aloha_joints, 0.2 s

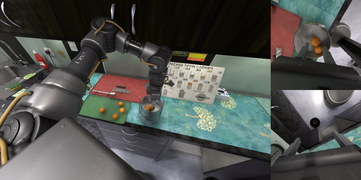R joints -4 132 -6 119 -58 31 128, 355 -524 327, 0 0 -100, 0 100 0, 110. L joints 108 22 -111 108 -71 11 -66, 497 160 191, 0 0 -100, -87 -49 0, 47. Torso joints 798. Base. Head 33 44. Camera 119 44 658, 61 39 -69, 54 -84 0
[1.881, 0.382, -1.945, 1.888, -1.240, 0.195, -1.150, 0.43, -0.078, 2.310, -0.099, 2.084, -1.005, 0.536, 2.235, 1.00, 0.798, 0.000, 0.000, 0.000, 0.570, 0.768]

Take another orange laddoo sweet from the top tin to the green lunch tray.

[1.869, 0.380, -1.954, 1.881, -1.231, 0.183, -1.198, 0.43, -0.079, 2.310, -0.099, 2.084, -1.005, 0.536, 2.235, 1.00, 0.798, 0.000, 0.000, 0.000, 0.570, 0.768]
